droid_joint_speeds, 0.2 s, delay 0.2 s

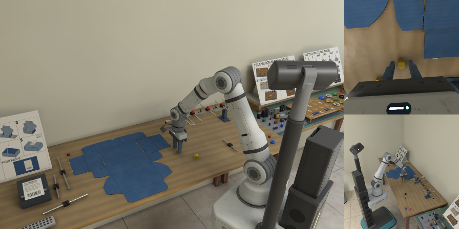R joints 1 27 114 0 39 -73, 537 -4 31, 0 0 -100, 95 -31 0, 38. Torso joints 386. Base. Camera -329 1009 1003, 58 -65 -49, -74 -68 2

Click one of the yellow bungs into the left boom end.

[0.00, 0.01, 0.00, 0.00, -0.01, 0.00, 0.65, 0.000, 0.000, 0.000, 0.00]
